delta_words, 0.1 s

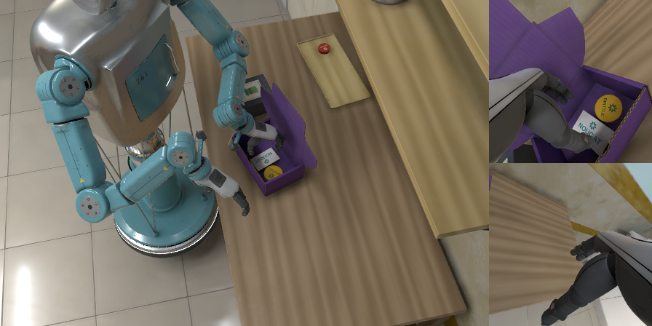R -91 1278 679, 0 100 0, 88 0 -48, 96, tips 15 -12 123, 21 106 124, 4 106 125. L 17 1432 940, 0 100 0, -98 0 -17, 70, tips 16 -4 124, 21 -89 126, 4 -89 125. Base. Camera 1543, -3 85 53, 100 3 0

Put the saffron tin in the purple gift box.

R right 0 tipaway 0 L left 32 up 4 away 42 ccw 1 close 1t500500500i500499500m500500500 B500500500
